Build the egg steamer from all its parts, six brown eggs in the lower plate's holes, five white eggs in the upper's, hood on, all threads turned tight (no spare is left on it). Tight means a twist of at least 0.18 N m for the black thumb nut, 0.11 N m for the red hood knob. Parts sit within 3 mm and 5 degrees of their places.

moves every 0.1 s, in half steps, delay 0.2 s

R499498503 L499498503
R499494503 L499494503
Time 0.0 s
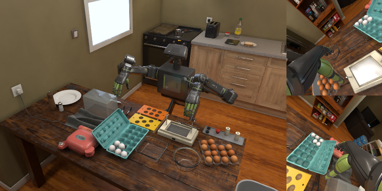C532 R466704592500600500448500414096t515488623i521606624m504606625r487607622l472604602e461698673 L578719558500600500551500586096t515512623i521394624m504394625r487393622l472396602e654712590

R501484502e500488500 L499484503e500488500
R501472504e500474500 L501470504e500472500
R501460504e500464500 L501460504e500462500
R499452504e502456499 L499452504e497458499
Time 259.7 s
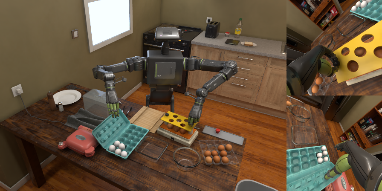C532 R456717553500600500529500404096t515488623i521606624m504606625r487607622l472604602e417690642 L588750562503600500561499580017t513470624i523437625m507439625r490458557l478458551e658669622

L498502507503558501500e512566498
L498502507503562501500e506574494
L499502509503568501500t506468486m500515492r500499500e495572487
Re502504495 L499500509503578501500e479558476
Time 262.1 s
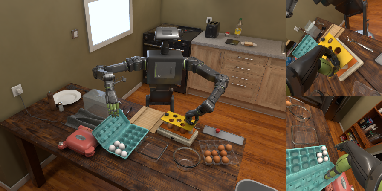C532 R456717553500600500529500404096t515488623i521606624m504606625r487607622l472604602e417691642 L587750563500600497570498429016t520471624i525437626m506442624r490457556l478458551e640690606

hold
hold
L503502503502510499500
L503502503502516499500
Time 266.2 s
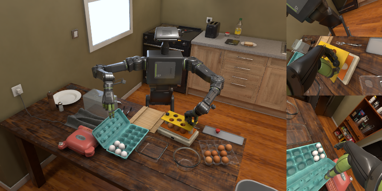C532 R447719553498600497502497400096t515488623i524605624m506606625r490540567l479539560e416690646 L588750563499600498538498408035t515479624i525428626m505429625r490459559l478459553e632690601

R465508502494536502500 L505468502500492500500t500498500m501501500r500501505
R465508502496534501500 L512464498500480500500r500501505l500500503
R466508501497534503500 L522468497500470500500t500499500i500501500r500500502l500500502
R466508501495534504500 L527478497501464502500r500500502e532486514
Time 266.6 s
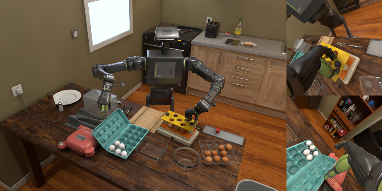C532 R440721553496600494479493403096t515488623i524605624m506606625r490540567l479539560e415690648 L589744563500600498545498411035t515478624i524428625m506428625r490460564l479461558e634688602

R468508500495534504500 L527482497501462502500
R465510502494536502500 L526484495500462500500
R465508502494536502500 L524484496500462500500l501500501
R465510502497534503500 L525484498500464500500
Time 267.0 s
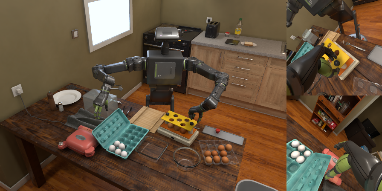C532 R431724552492599491451488414096t515488623i524605624m506606625r490540567l479539560e415692647 L595740561500600498570499429034t515478624i524429625m506429625r490460566l478461559e642685607

R466508501497534503500 L527484497500464500500
R466508501494534502500 L526484495501462502500
R466508501494534502500e506500485 L524484496501462502500
R466508501497534503500 L525484498500462500500
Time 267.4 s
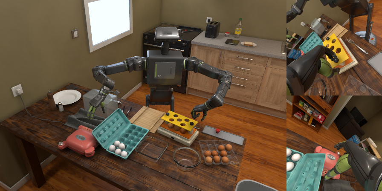C532 R424726552489599491433485427096t515488623i524605624m506606625r490540567l479539560e416693645 L599737560500600498585499448034t515478624i524429625m506429625r490460566l479461560e649685612

R471506502497530503500 L527484497500462500500e531490529
R482504502496520501500 L527484497500464500500e526488525
R490502501498510501500e504506492 L524484496500464500500e524490526
R497500503501504502500 L525484498500462500500e528498531
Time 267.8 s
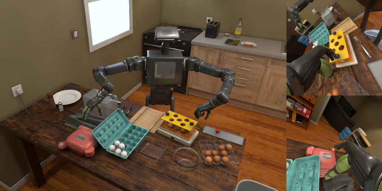C532 R417729552485598491419483444096t515488623i524605624m506606625r490540567l479539560e417693643 L605734559501600499597499477034t515478624i524429625m506429625r490460566l479461560e656682618

L524478496498462501500e524488528
L527488497500464500500
R501498502 L526484495500462500500
L524482496500462500500
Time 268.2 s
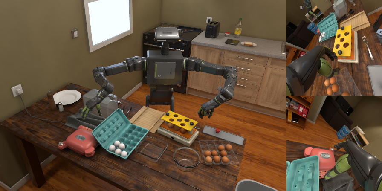C532 R417729552485598491419482445096t515488623i524605624m506606625r490540567l479539560e417694642 L610731558501600499600499502034t515478624i524429625m506429625r490460566l479461560e662681624

L525484498500462500500
L525484498500464500500
L524484496500464500500
L524484496500462500500
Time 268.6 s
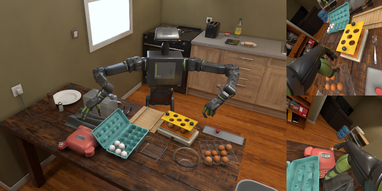C532 R417728552485598491419482445096t515488623i524605624m506606625r490540567l479539560e417694642 L615728557501600499595499530034t515478624i524429625m506429625r490460566l479461560e666680631

L524484496500462500500
L524484496498462501500e512486523
L525484498498464501500
L525482498500464500500
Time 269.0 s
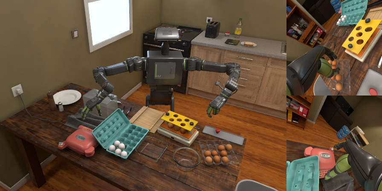C532 R417728552485598491419482445096t515488623i524605624m506606625r490540567l479539560e417694642 L620725556501600500583500556034t515478624i524429625m506429625r490460566l479461560e669678636

L524484496500462500500
L524484496500462500500
L526484495500462500500
L524484496500462500500
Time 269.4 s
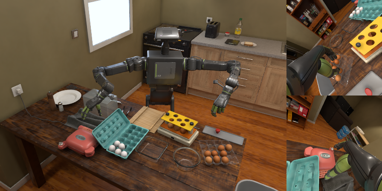C532 R417728552485598491419482445096t515488623i524605624m506606625r490540567l479539560e417693642 L626721554500600500561500579034t515478624i524429625m506429625r490460566l479461560e671677641

L524484496500462500500
L525484498500464500500
L520484497500468500500
L515488499500478500500
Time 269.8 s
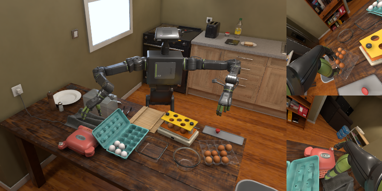C532 R417728552485598491419482445096t515488623i524605624m506606625r490540567l479539560e417693642 L631719553500600500540500591034t515478624i524429625m506429625r490460566l479461560e672676644

L506494500500488500500
L503496501
L501498502500498500500
hold
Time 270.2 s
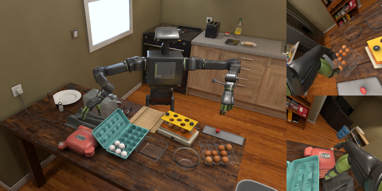C532 R417728552485598491419482445096t515488623i524605624m506606625r490540567l479539560e417693642 L633717553500600500530500595034t515478624i524429625m506429625r490460566l479461560e672676644

hold
B500500504
B500500516
B499499533
B499499549
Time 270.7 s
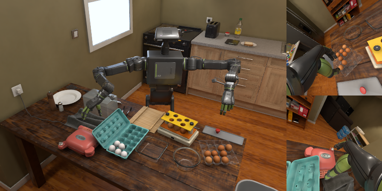C532 R419728550485598491420482443096t515488623i524605624m506606625r490540567l479539560e418693640 L635717555500600500528500596034t515478624i524429625m506429625r490460566l479461560e673676647

B499499560
B499498567
B499498567
B499499562
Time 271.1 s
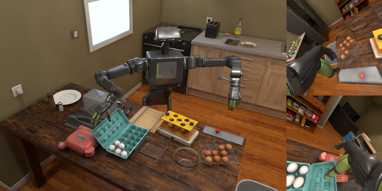C532 R443728531487598488431482430096t515488623i524605624m506606625r490540567l479539560e427693619 L655717572500600500511500599034t515478624i524429625m506429625r490460566l479461560e677676670

B500499552
B500499538
B500499522
hold
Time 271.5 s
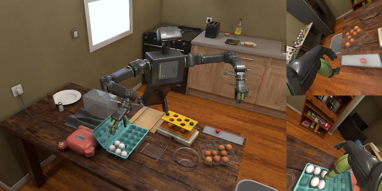C532 R470728516489598486443482420096t515488623i524605624m506606625r490540567l479539560e438693601 L672717593500600500494500600034t515478624i524429625m506429625r490460566l479461560e677676691

hold
hold
hold
hold
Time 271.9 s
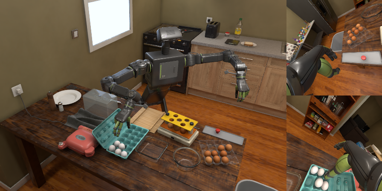C532 R470728516489598486444482419096t515488623i524605624m506606625r490540567l479539560e439693600 L672717593500600500494500600034t515478624i524429625m506429625r490460566l479461560e677676693

R501486502t500510501i500486501m500489500
R499480503t500512501i500485501m500488500
R499506503t500513501i500487500m500488500
R499542504t500512500i500489500m500488500
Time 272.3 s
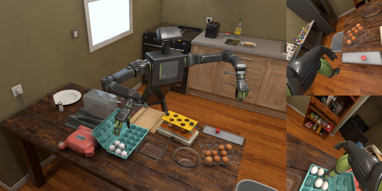C532 R470726516489598486444482419085t515496624i524594626m506598625r490540567l479539560e439693600 L672717593500600500494500600034t515478624i524429625m506429625r490460566l479461560e677676693

R501574504t500513500i500489500m500488500
R501592502t500512500i500495500m500488500
R499602503t500505500i500495500m500495500
R499602504t500504500m500496500
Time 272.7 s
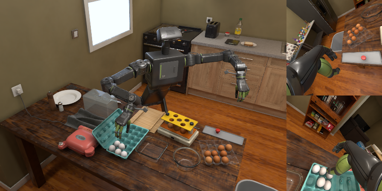C532 R471740516489598486444482419058t515510624i524582625m506584625r490540567l479539560e439697601 L672717593500600500494500600034t515478624i524429625m506429625r490460566l479461560e677676693

R501592504499500498500t500503500i500497500r500501499
R501580504t501513498i499493499m500493498r500500497l500500498
R501554504t500504500i500497500m500497500r500500499l500500499
R501532504500500500500t500498500i500501500m501500500l500500501
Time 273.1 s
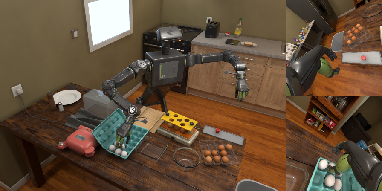C532 R471763517489598486444483419043t516519624i523577625m506578624r490540565l479539559e440703601 L672717593500600500494500600034t515478624i524429625m506429625r490460566l479461560e677676693

R499512503m500503501l500500501
R499502503
hold
hold
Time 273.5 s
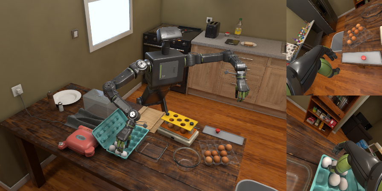C532 R471766517489598486444483419050t515514624i524579625m506580625r490540566l479539559e441704601 L672717593500600500494500600034t515478624i524429625m506429625r490460566l479461560e677676693

R500508500
R499520498
R500530500
R498534501500502500500
R501532502
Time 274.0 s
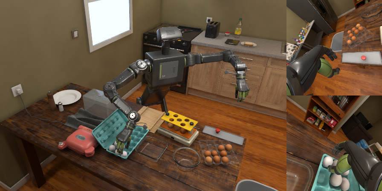C532 R471770516489598486443483419050t515514624i524579625m506580625r490540566l479539559e442706600 L672717593500600500494500600034t515478624i524429625m506429625r490460566l479461560e677676693

R499524503
R501512502
hold
hold
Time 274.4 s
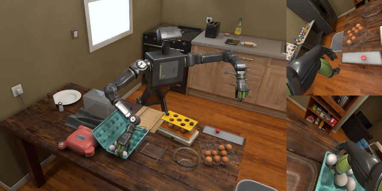C532 R471776516489598487443483420050t515514624i524579625m506580625r490540566l479539559e444708600 L672717593500600500494500600034t515478624i524429625m506429625r490460566l479461560e677676693

hold
Rt500506500i500495500m500495500
hold
Ri500495500m500495500
Rt500504500i500495500m500495500
Rt500504500i500495500m500495500
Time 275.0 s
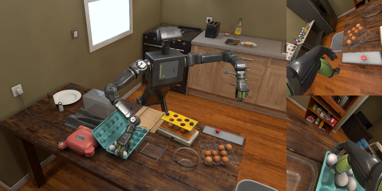C532 R471776516489598487443483420042t515519624i524575625m506575625r490540566l479539559e444708600 L672717593500600500494500600034t515478624i524429625m506429625r490460566l479461560e677676693

Ri500495500m500495500
Rt500502500i500499500m500499500
Rt501509498i499497499m500497498r500501499l500500499
Rt501516496i499494498m500494497r500500497l501500497
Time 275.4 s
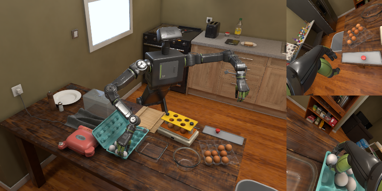C532 R471775516489598486443483420036t515520625i524571626m506571626r490540566l479539559e444708600 L672717593500600500494500600034t515478624i524429625m506429625r490460566l479461560e677676693

Rt501517496i499492498m500493497
Rt501517496i499491498m500492498r500500497
Rr500500497l501500497
hold
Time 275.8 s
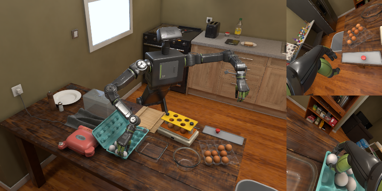C532 R471776516489598487443483420034t515523624i524571625m506571625r491540563l479539557e444708600 L672717593500600500494500600034t515478624i524429625m506429625r490460566l479461560e677676693

Rm500492498r500500497
Rr500500497l500500498
R499492503
R499482504
R501466504r499501498l500501499
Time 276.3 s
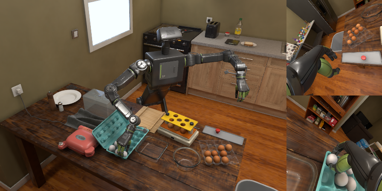C532 R471776516489598487443483420034t515523624i524571625m506571625r491540559l479539554e443708600 L672717593500600500494500600034t515478624i524429625m506429625r490460566l479461560e677676693

R501448504
R506434506500498500500
R520426514500496500500r500501499l500501499
R541430528498492501500
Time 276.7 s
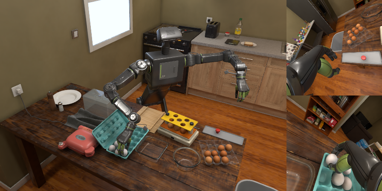C532 R471767517489598486443483420034t515523624i524571625m506571625r490540557l479540552e441705600 L672717593500600500494500600034t515478624i524429625m506429625r490460566l479461560e677676693

R566448545498486501500
R583464556498482501500r500502499l500501499
R588470558496482501500
R590472560496482501500
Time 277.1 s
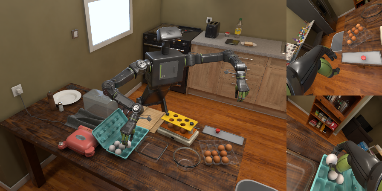C532 R482755524490598484450481416034t515523624i524571625m506571625r490541556l478541551e440702601 L672717593500600500494500600034t515478624i524429625m506429625r490460566l479461560e677676693

R588472558498482501500
R588472558497482499500
R589472560497482499500
R589472560496484501500
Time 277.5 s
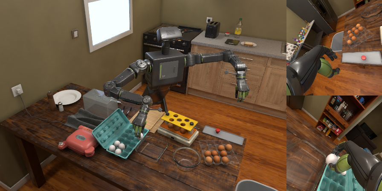C532 R501749536492598480462479410034t515523624i524571625m506571625r490543556l478542551e445704597 L672717593500600500494500600034t515478624i524429625m506429625r490460566l479461560e677676693

R588472558496484501500e552502461
R588474558498482501500e557486457
R588472558498482501500e562470453
R589472560498482501500e577462452
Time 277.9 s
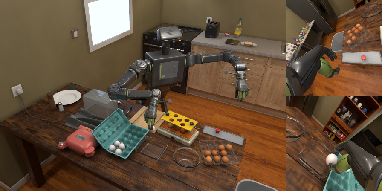C532 R521743549494597477473476407034t515523624i524571625m506571625r490543556l478542551e456704589 L672717593500600500494500600034t515478624i524429625m506429625r490460566l479461560e677676693

R587472561498482501500e584448454
R586472559498482501500e592442460
R585472557496482501500e594438465
R586474559496482499500e603434475
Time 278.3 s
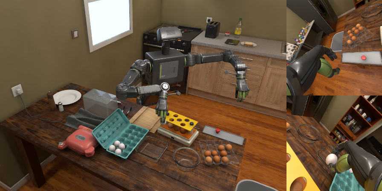C532 R540738561497596474486474405034t515523624i524571625m506571625r490543556l478542551e474694579 L672717593500600500494500600034t515478624i524429625m506429625r490460566l479461560e677676693

R586474559497482499500e605430487
R578492554498484501500e602438496
R559526543498488501500e588460503
R537540527500492500500e563476506
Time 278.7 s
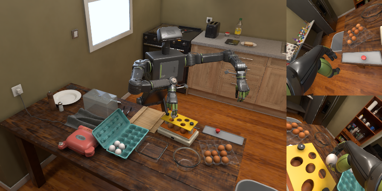C532 R560733573500596471499471404034t515523624i524571625m506571625r490543556l478542551e497680576 L672718593500600500494500600034t515478624i524429625m506429625r490460566l479461560e677676693

R513538513e538484506
R501522504e521486505
R496510501
hold
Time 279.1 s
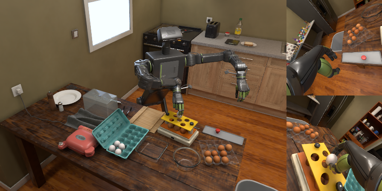C532 R567741578501595470504470405034t515523624i524571625m506571625r490543556l478542551e506675577 L672717593500600500494500600034t515478624i524429625m506429625r490460566l479461560e677676693

hold
hold
R500508500502498499500e502496499
R499516498503496501500e507492502
